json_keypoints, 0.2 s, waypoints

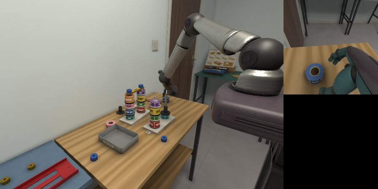R 568 -363 880, 43 -24 -87, -48 -88 0, 68, tips 15 5 124, 23 88 126, 6 88 125, -10 40 66, -21 40 59. Base. Camera 61 599 1283, 59 -73 -35, -78 -63 0
{"arm": {"points": [516.1, -335.0, 984.8, 588.6, -324.9, 880.1, 546.6, -401.7, 880.2], "thumb": [15.3, 5.4, 124.2], "index": [23.5, 87.9, 125.7], "middle": [6.3, 88.0, 125.2], "ring": [-10.2, 40.2, 65.8], "little": [-21.3, 39.6, 59.1]}, "base": [0.0, 0.0, 0.000]}

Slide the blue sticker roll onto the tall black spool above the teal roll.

{"arm": {"points": [529.9, -347.4, 975.3, 603.9, -342.3, 871.2, 557.1, -416.5, 871.3], "thumb": [15.3, 5.3, 124.2], "index": [23.5, 88.1, 125.7], "middle": [6.3, 88.2, 125.3], "ring": [-10.2, 40.1, 65.7], "little": [-21.0, 39.6, 59.2]}}
